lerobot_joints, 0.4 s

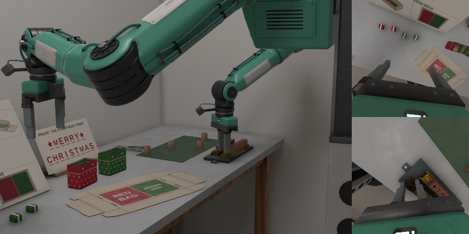R joints 9 64 -61 114 40 -63 9, 316 -348 44, 0 0 -100, 71 -71 0, 27. L joints 41 42 -46 94 56 -98 36, 593 303 234, 0 0 -100, 0 -100 0, 110. Torso joints 828. Base. Camera -117 1284 486, 35 -92 -19, -94 -35 -1
{"right_j1.pos": 9.4, "right_j2.pos": 63.5, "right_j3.pos": -60.7, "right_j4.pos": 113.9, "right_j5.pos": 39.9, "right_j6.pos": -63.1, "right_j7.pos": 8.6, "right_grip.pos": 25, "left_j1.pos": 41.2, "left_j2.pos": 41.9, "left_j3.pos": -45.7, "left_j4.pos": 94.3, "left_j5.pos": 56.1, "left_j6.pos": -98.2, "left_j7.pos": 36.0, "left_grip.pos": 100, "t1.pos": 828.2, "forward.pos": 0.0, "left.pos": 0.0, "turn_left.pos": 0.0}

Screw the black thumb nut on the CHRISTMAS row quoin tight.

{"right_j1.pos": 17.3, "right_j2.pos": 65.2, "right_j3.pos": -71.5, "right_j4.pos": 114.6, "right_j5.pos": 39.4, "right_j6.pos": -60.3, "right_j7.pos": -33.7, "right_grip.pos": 25, "left_j1.pos": 41.2, "left_j2.pos": 41.9, "left_j3.pos": -45.7, "left_j4.pos": 94.3, "left_j5.pos": 56.1, "left_j6.pos": -98.1, "left_j7.pos": 36.0, "left_grip.pos": 100, "t1.pos": 828.6, "forward.pos": 0.0, "left.pos": 0.0, "turn_left.pos": 0.0}
